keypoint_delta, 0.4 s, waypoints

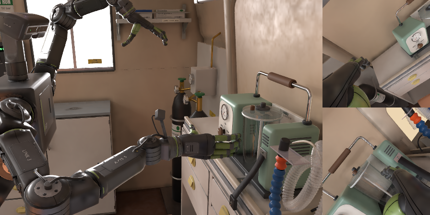R 161 337 847, 58 -1 82, 82 0 -58, 96, tips 15 -31 112, 21 124 112, 4 125 113, -13 125 109, -29 121 89. L -66 117 1202, 0 100 0, -99 0 -16, 96, tips 15 37 106, 21 -130 107, 4 -131 108, -13 -131 105, -31 -124 85. Camera 482, 0 29 96, 100 1 0

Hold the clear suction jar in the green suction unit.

R607510516502500499501500498t500495495i500505495m500506495r500505495l498504495 L501500500500501501500500501t500500500i500500501m500500500r500500500l500499499
